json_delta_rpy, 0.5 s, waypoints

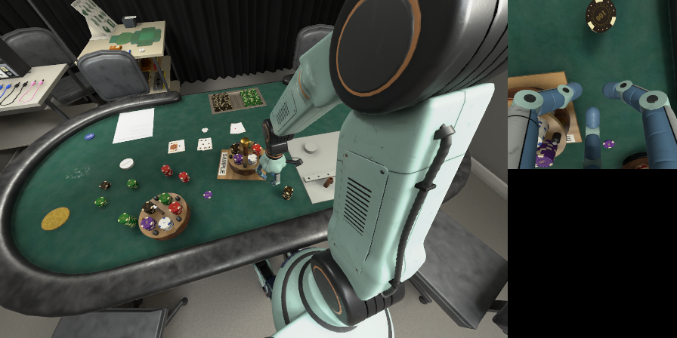R 333 -38 892, 0 1 -100, -44 90 1, 28, tips 0 -22 147, 19 11 146, -19 11 146. Base. Camera 39 179 1477, 51 -25 -83, -44 -90 0

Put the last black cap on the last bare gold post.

{"arm": {"position": {"x": -58.0, "y": -188.4, "z": -14.8}, "rotation": {"roll": -0.5, "pitch": 0.0, "yaw": -4.9}, "thumb": {"thumb_x": 0.0, "thumb_y": 0.5, "thumb_z": 0.5}, "index": {"index_x": 0.1, "index_y": 0.1, "index_z": 0.0}, "middle": {"middle_x": 0.1, "middle_y": 0.2, "middle_z": -0.2}}, "base": {"forward": 0.1, "left": -0.1, "turn_left": 0.0}}
